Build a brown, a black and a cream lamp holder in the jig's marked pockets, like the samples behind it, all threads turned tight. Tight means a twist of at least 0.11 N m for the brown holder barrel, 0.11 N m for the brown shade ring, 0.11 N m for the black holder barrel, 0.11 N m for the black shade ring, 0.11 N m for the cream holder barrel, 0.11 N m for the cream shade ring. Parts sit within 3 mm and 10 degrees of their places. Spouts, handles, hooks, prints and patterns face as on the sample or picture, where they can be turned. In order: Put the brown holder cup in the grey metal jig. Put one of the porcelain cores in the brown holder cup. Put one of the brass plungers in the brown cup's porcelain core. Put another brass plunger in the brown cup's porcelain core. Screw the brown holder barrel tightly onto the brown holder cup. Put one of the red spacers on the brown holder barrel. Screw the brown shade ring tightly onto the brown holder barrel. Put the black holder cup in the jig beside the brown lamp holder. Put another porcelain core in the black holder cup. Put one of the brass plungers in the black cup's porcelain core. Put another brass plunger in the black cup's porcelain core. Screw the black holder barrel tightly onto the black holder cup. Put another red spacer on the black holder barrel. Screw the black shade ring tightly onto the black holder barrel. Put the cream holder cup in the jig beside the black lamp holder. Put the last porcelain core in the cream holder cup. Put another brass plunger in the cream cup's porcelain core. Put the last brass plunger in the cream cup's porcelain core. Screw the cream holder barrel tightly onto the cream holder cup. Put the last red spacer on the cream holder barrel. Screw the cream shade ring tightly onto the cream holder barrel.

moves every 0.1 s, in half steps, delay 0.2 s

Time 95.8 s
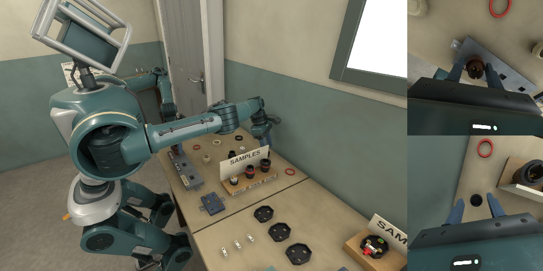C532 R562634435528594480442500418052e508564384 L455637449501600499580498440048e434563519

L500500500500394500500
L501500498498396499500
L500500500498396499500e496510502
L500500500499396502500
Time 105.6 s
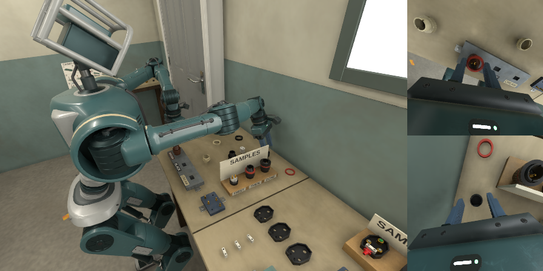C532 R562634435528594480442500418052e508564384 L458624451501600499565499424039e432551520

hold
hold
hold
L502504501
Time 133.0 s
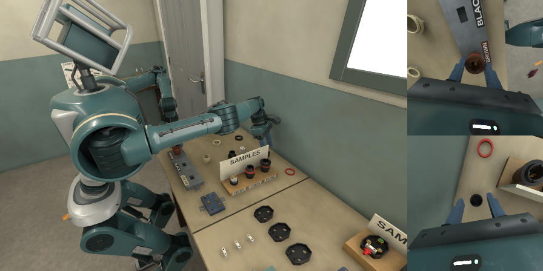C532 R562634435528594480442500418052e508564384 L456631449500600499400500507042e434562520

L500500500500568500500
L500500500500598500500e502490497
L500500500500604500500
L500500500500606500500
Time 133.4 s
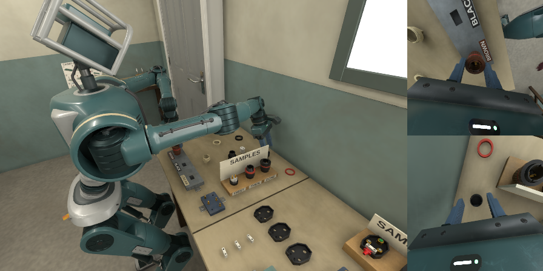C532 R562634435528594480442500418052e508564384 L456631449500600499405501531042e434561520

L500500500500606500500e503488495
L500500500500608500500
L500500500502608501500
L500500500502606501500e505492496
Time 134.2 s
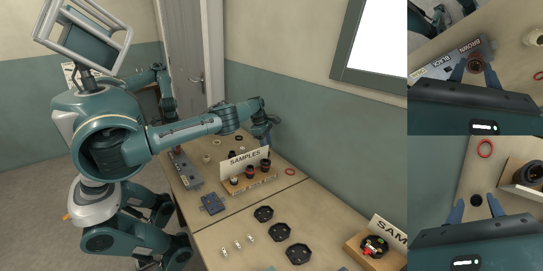C532 R562634435528594480442500418052e508564384 L456631449500600499536501593042e434558519

L500500500500606500500
L500500500500606500500e502490497
L500500500500606500500
L502500501500606500500
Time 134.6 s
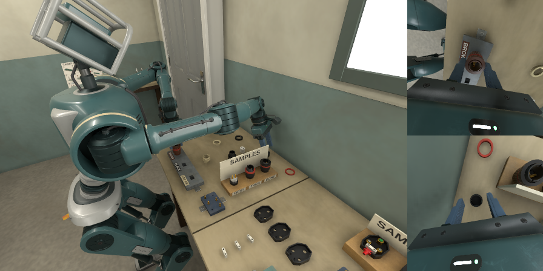C532 R562634435528594480442500418052e508564384 L456631449500600499592500539042e435556519

L502500501500606500500e501490498
L500500500500608500500
L500500500500606500500
L500500500500606500500e500490500
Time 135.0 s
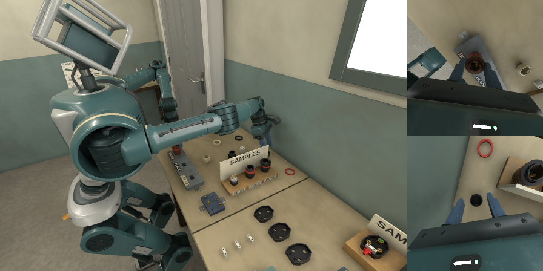C532 R562634435528594480442500418052e508564384 L456631449500600499591500459042e435554518

L500500500500606500500
L500500500500608500500
L500500500500606500500e500492500
L500500500500606500500
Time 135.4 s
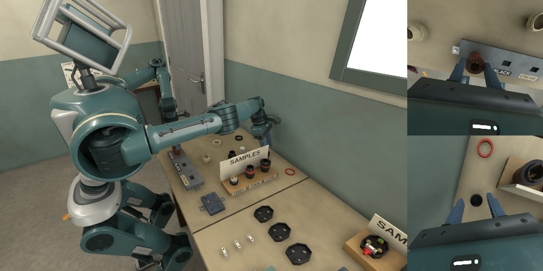C532 R562634435528594480442500418052e508564384 L456631449500600499533499406042e435552518

L500500500500606500500
L500500500500606500500e501490494
L500500500500606500500
L500500500500582500500
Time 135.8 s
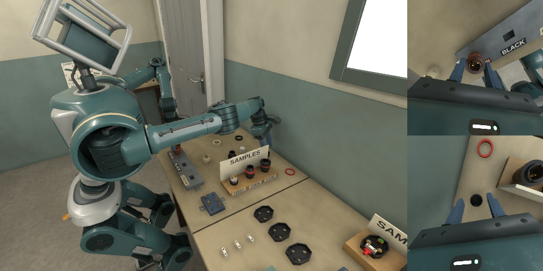C532 R562634435528594480442500418052e508564384 L456631449501600499455499411042e435551517

L500500500500540500500
hold
hold
L500500500500500500510
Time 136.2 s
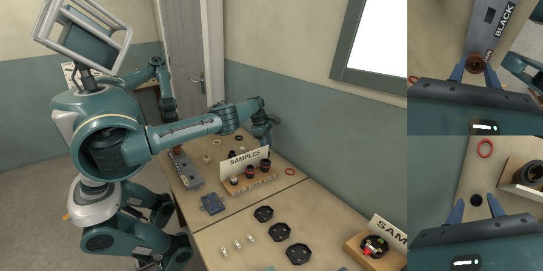C532 R562634435528594480442500418052e508564384 L456631449501600499413500450042e435550517

hold
hold
hold
L500500500500492500500
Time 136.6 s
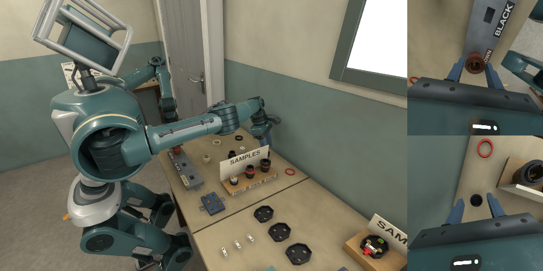C532 R562634435528594480442500418052e508564384 L456631449501600499413500450052e435550517

L500500500500454500500
L500500500500414500500e501502498
L500500500500398500500
L500500500499394502500
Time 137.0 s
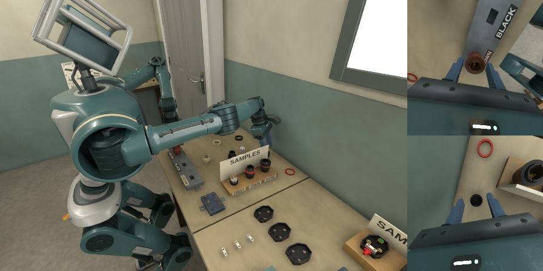C532 R562634435528594480442500418052e508564384 L456631449501600499422500438052e435550517

L500500500499394502500
L500500500500394500500e500504500
L500500500500394500500
L500500500500394500500
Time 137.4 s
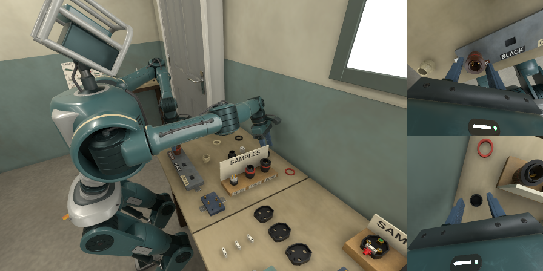C532 R562634435528594480442500418052e508564384 L456631449500600499490499401052e435552518

L500500500500394500500
L500500500500394500500e500504500
L500500500500394500500
L501500498498392499500
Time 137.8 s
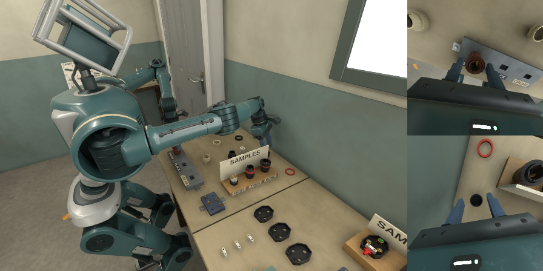C532 R562634435528594480442500418052e508564384 L456631449500600499565499424052e435554518

L500500500498394499500
L500500500500394500500e500504500
L500500500500394500500
L500500500500394500500
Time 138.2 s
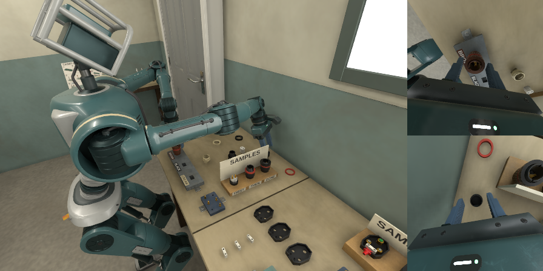C532 R562634435528594480442500418052e508564384 L456631449501600498600499495052e434555519

L500500500499394502500
L500500500500394500500e501504503
L500500500500394500500
L500500500500394500500
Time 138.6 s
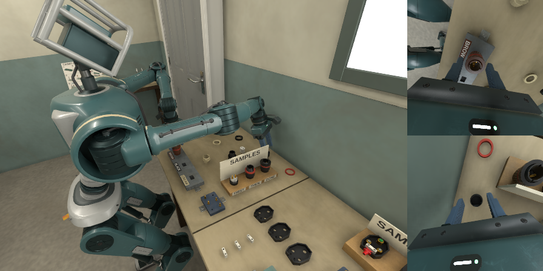C532 R562634435528594480442500418052e508564384 L456631449501600498572500569052e434557519

L500502500500394500500e500510500
L500500500500394500500
L500498500500394500500
L500500500500394500500e500508500
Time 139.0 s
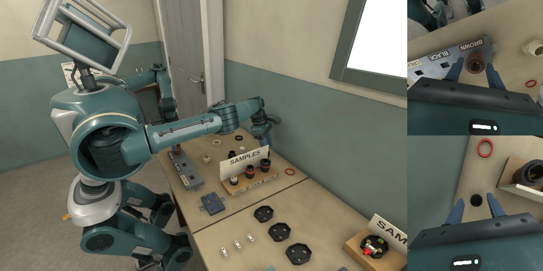C532 R562634435528594480442500418052e508564384 L456632449501600499499501600052e434559519

L500500500498394499500
L500500500498394499500
L500500500499394502500e501508498
L500500500499402502500
